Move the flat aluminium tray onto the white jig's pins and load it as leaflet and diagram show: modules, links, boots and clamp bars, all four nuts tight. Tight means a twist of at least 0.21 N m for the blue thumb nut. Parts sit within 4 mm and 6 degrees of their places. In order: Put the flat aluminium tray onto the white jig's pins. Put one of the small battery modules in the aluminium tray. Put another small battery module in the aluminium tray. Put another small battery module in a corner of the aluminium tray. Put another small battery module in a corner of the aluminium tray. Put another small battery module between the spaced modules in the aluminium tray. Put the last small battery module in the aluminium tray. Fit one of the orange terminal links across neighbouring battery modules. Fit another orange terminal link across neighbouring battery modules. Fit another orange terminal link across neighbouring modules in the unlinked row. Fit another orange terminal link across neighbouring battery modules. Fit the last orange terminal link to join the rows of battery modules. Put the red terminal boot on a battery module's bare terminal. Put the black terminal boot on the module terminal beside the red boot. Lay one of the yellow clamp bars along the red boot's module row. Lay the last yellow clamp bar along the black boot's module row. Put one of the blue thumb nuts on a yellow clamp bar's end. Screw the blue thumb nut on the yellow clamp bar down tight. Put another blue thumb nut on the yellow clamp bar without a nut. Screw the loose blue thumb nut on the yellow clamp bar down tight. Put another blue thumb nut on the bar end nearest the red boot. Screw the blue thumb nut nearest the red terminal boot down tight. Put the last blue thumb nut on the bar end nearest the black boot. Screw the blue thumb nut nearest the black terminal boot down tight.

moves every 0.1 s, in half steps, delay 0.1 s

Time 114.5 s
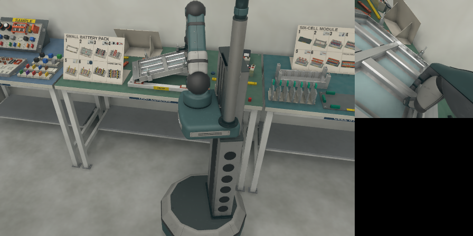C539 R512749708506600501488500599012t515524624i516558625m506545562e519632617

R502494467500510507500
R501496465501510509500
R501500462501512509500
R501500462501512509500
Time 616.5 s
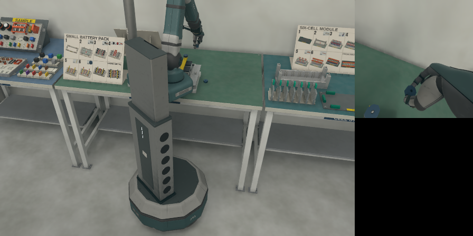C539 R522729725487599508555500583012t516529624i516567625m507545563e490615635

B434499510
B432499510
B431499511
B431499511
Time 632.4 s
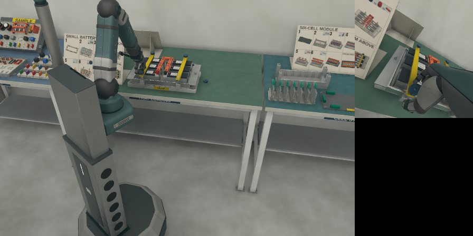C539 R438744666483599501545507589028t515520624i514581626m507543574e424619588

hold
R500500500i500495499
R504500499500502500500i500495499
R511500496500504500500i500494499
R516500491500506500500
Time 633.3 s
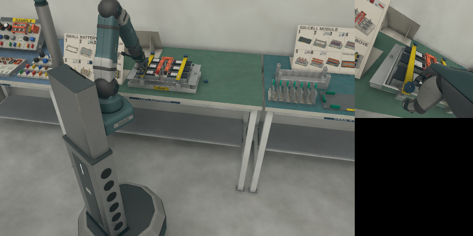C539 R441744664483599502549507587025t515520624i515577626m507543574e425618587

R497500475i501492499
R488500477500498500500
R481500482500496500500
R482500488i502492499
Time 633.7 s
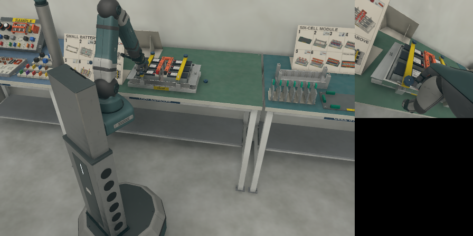C539 R441744659483599502549507587025t515520624i514576625m507543574e424617584

hold
R490500498
Ri503492500
hold
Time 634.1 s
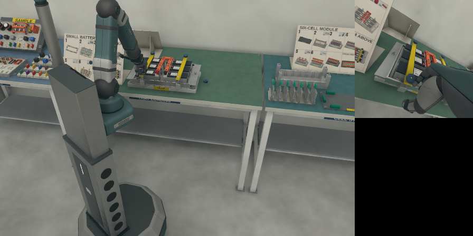C539 R440744658483598502549507587024t515520624i514574625m507543574e424617583

R498490500
R511476496500500498500i501500500
R515472499499492494500i499505500
R504480509499476484500i499506500
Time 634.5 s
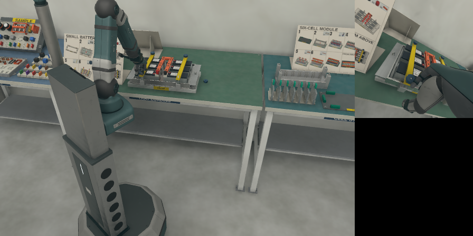C539 R440740657484599502548506587021t515520624i517568625m507543574e423616580

R500488520499464477500i499506500
R497494524499462475500i499503500
R495496524499460475500
R494498521499460473500
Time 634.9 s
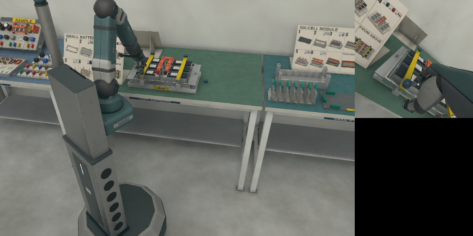C539 R441738661501600499525501597024t515520624i515574625m507543574e422616581

R493498523499460473500
R493498523499462473500
R494498519501466476500
R495498515501470478500
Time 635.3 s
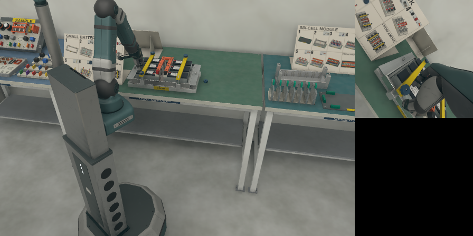C539 R441738666522598501495500600024t515520624i515574625m507543574e422617584

R498498512501478484500
hold
R498500502
hold
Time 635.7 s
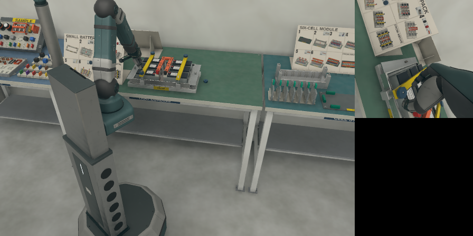C539 R441737669530595505483500599024t515520624i515574625m507543574e422617584

hold
R502504500500516512500
R506508501499530524500
R506512501498536528500
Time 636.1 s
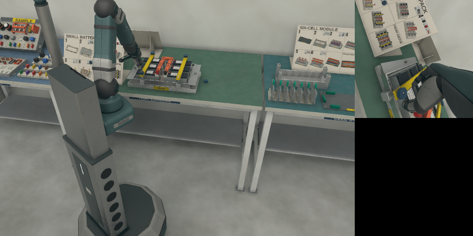C539 R440738669527596504487499599024t515520624i515574625m507543574e422617585

R506514501501536527500
R504524499500526518500
R502530498500512508500t500506500i500495500
R502522500t500512500i500489500
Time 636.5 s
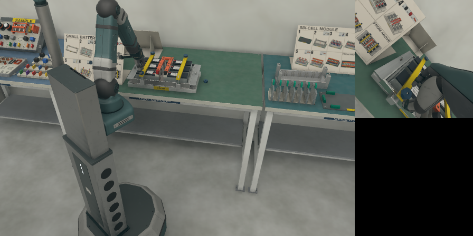C539 R441742669509600499513500599024t515520624i515574625m507543574e424619589

R502508500500502500500i500489500
Rt500501500i500499500
R500500500500500500500t501509497i502492497m500500498
Rt502521493i503481493m500500497
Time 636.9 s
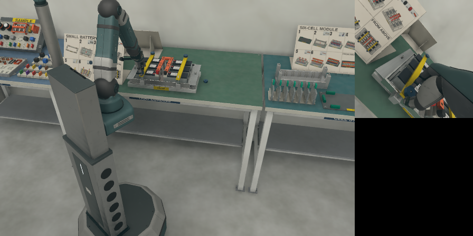C539 R441744668508600499514500599014t515526625i515567626m507543574e424620590

Rt503529489i504474489m500500497
Rt503527490m500500497
Rt503529489i505473489m500500497
Ri505474490m500500497
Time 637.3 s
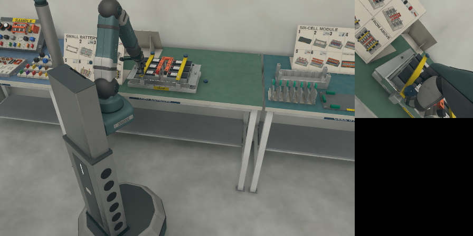C539 R441745668508600499514500599011t515528624i515565624m507544570e424620590

Rm500500497
R498498502500502502500m500500497
R498498500502516511500t508528489i498474489m500500497
R500498498504530519500
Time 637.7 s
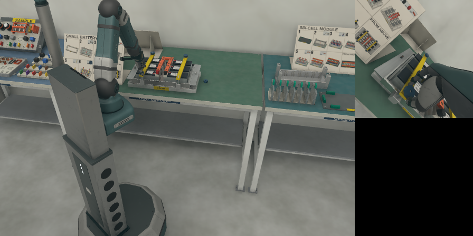C539 R441745669506600499516500599009t508529623i525563624m507544566e424620590

R500498498507536524500t515528490i493475489m500500497
R500496498509538524500t518525490i488477488m500501498
R502496498511538525500t521525490i491475487
R507500497513538525500t520528489i500474489m500501499
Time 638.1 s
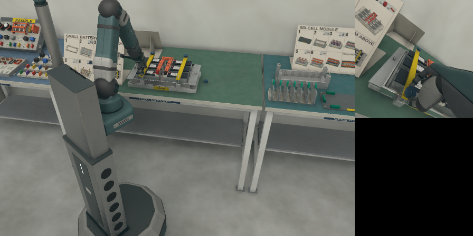C539 R441744668487599507545500589010t510529623i519564625m507544563e425620590

R507500495515538526500t516527490i500478491
R505500497516534524500i501477490
R503498496511522515500t507529489i503478491
R502498498t506528490i504478492
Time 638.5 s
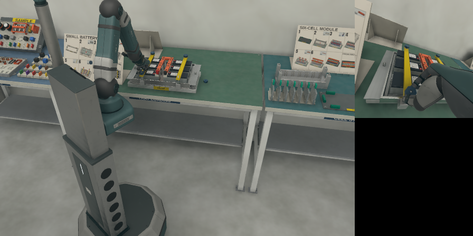C539 R441745668475594521565500576011t519528624i515564625m507545563e426620590

Rt505528489i504477491
hold
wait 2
R504498499507512507500t505529488i504476490
R505500497515524515500
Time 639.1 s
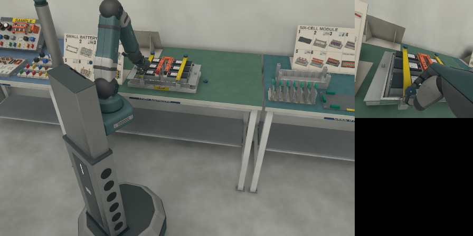C539 R441745668474594523566500575011t519528624i515564625m507545563e426620590

R505500495519528518500
R505500495520528521500
R506502493524528521500
R506502493527524520500
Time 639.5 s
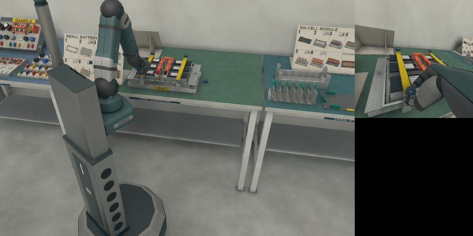C539 R441745668468585541579500561011t516528624i515564625m507545563e427622593

R505502495518516512500
hold
hold
R504498499
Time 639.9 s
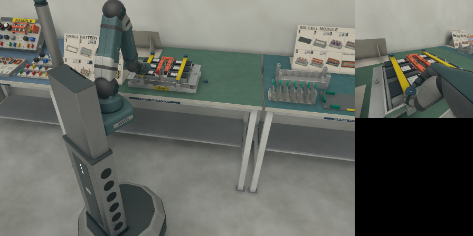C539 R441745668466578553584500554011t516528624i515564625m507545563e428623595

Rt505522492i503481493
Rt502508498i501493498
Rt500499500i500501500
Rt501497500i500503500
Rt501496500i500505500
Rt500492500i500509501m500499505
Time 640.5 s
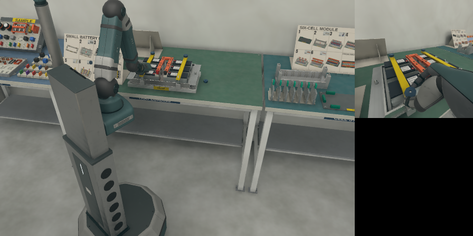C539 R441744668466578553584500554016t516524624i515566625m507545563e428623595

Ri500507501m500499506
Rt499496500m500500506
Rt499500500m499500506
Rm499500505
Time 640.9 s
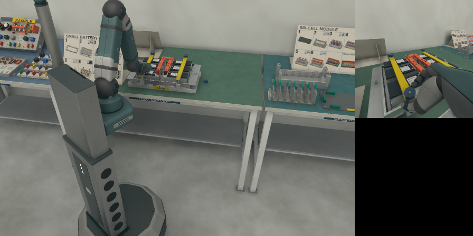C539 R442745668466578553584500554026t516518624i515574626m507544569e428623595

R500498500m500499504
R500480500497496495500m500500502
R498464502494488489500
R498470502490480478500m500500501
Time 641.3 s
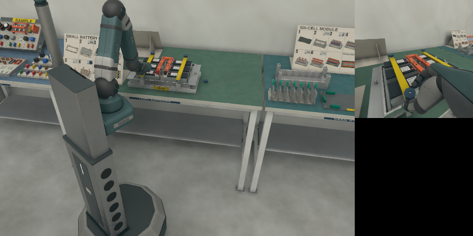C539 R442743668467579552584499555025t515519624i515574626m506543573e427622593

R497486504486472471500
R497494505482468468500
R497494505482466468500
R495494503484466468500
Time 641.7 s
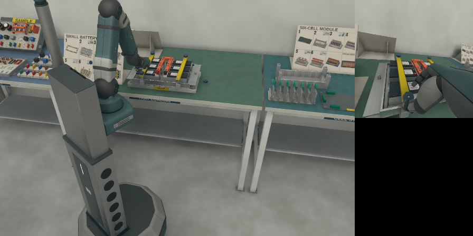C539 R441739668476590536568489573025t515519624i515574626m506543574e425618586

R495496503484466470500
R497496505484466470500
R495496505486466471500
R495496503486464470500
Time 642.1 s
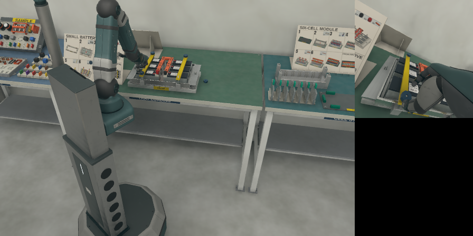C539 R441739668490597521547486587025t515519624i515574626m506543574e424618585

R495496503486464470500
R495496503486464471500
R493496503486464471500
R493498503487462473500
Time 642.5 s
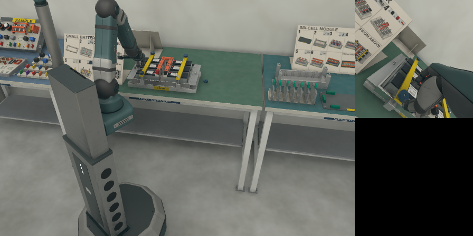C539 R441738668508599510518488598025t515519624i515574626m506543574e423617584

R494498501487464473500
R496498499488468477500
R496498501491474482500
R498500502494484489500
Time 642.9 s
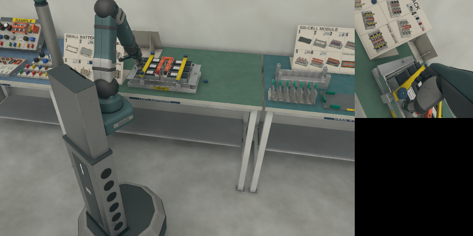C539 R441737668526596505490497599025t515519624i515574626m506543574e422617584

hold
hold
hold
R496512497504488491500
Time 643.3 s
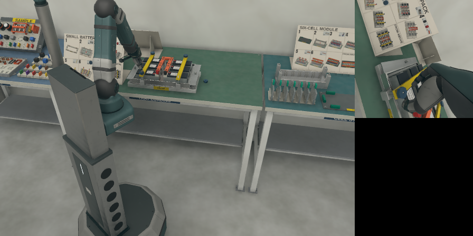C539 R441737669530595505483500599025t515519624i515574626m506543574e422617584

R496526497506478481500
R498532500503484486500
R498532500501494494500
R500520498500498498500
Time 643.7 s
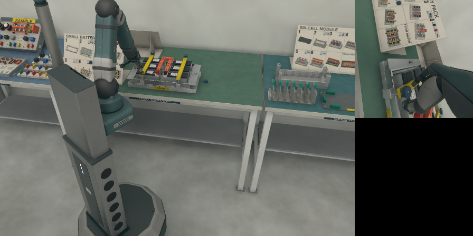C539 R440743669538592511472500596025t515519624i515574626m506543574e422619590

R500508498
hold
Rt500506500i500493500
Rt500512500i500487500
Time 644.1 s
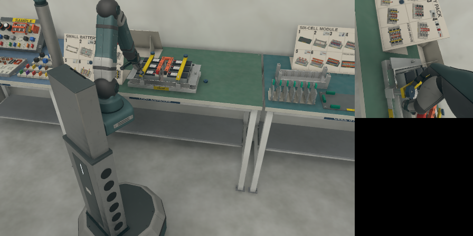C539 R440744668539592511472500596023t515520624i515573626m506543574e422620590

hold
Rt500506500
Rt500504499i501491498
Rt501515495i503481493m500500497
Rt503525491i505472489
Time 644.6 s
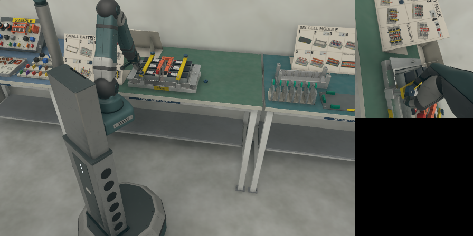C539 R440744669538592511472500596013t515527625i515566626m506543574e422620590

Rt503524492i505474490m500500497
R498498498t503526491i505472489m500500497
Rm500500497
Rm500500497
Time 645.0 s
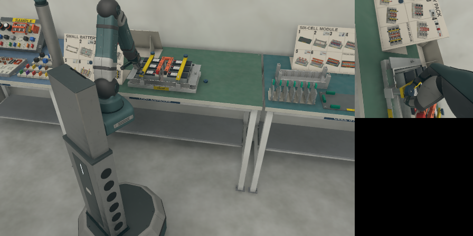C539 R441744669538592511472500596011t516528624i516565626m506543569e423620590

hold
R496500497500502502500t502524492i503473490m500500497
R500498500497514514500
R502496500495530525500t503523492i504475490m500500497
R504496501494536531500t503522493i504477491m500500497
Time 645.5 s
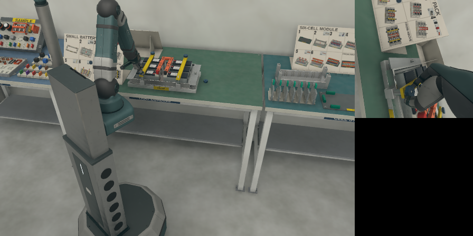C539 R441744669533594507480500598011t514528624i515564626m507544566e423620590

R504498501496538530500t505520494i503478492m500501498
R504498499500538529500t506519494i502480493m500501498
R506496499503540527500t509519494i503481493m500501499
R507498497503540527500i503482494
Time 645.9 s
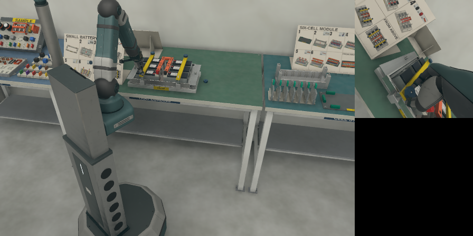C539 R441744669512599500508499600011t509527624i515563625m507544563e424620590

R507498497503536525500
R505498497503522515500t513521494
Rt514521494i502481493
Rt515522493
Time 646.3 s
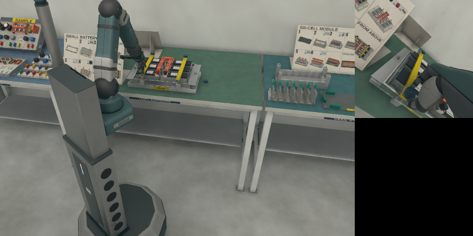C539 R441744669498600501528500596012t508527624i516563625m507545563e424620590

R502498498500502502500
hold
hold
R505498497504516509500
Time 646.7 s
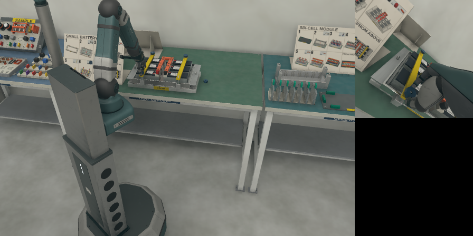C539 R441744669498600501528500596012t512527624i515563625m507545563e424620590

R507498495508532520500t511524493i503480493
R507500495509538524500
R507500495511538525500
R507500493516536524500t512523493
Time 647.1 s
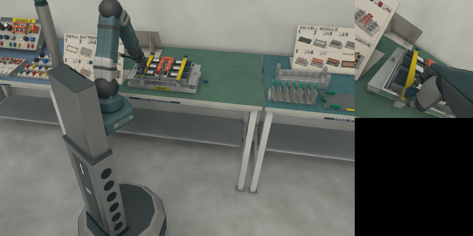C539 R441744669486599507545500589012t512527624i515563625m507545563e425620590

R507502493518536524500
R508502491519538524500t514522493i503481493
R508502491523536525500
R508504491527536526500
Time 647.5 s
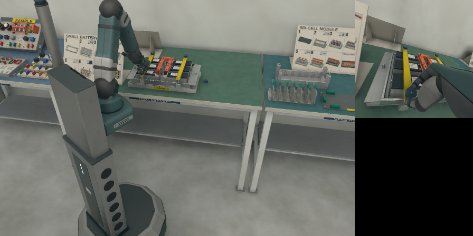C539 R441744669472592528570500572012t511527624i515564626m507545563e426620591

R508504491530534524500
R507504493519522516500
Rt515523492i503478492
Ri503477492
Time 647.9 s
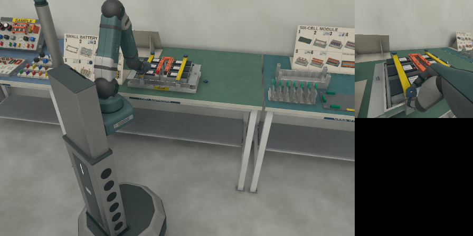C539 R441744668466581547581500558012t511528624i515565626m507545563e427622593

Rt516524492
Rt512518495i503482494
Rt504506499i500494499
Rt500499500i500501500
Rt500497500i499503500
Rt501495500i500505500
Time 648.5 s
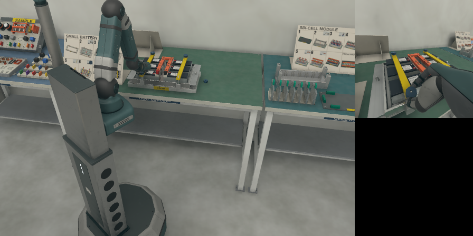C539 R441744668467581548582500558014t510527624i515567626m507545563e427622593

Rt503491500i500509499m500499505
Rt504491500i500507499m500499506
Rt503496501i500504500m500500507
R500496500t502500501i501500500m500500506
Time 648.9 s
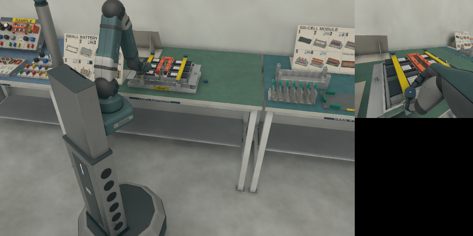C539 R441745668467581548582500557026t513518624i515575625m507544568e427622593

R500478500497494493500i500499500m500500505
R500464502495486487500
R498470502488476477500
R497486504484468468500m500500501
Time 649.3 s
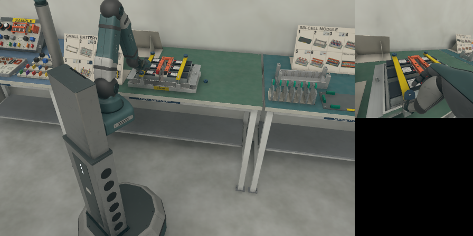C539 R442740668470585543578496563025t515519625i515575625m507544573e425619587

R497494505483464466500
R495494505484464466500
R495494503485462466500
R495496503485462466500
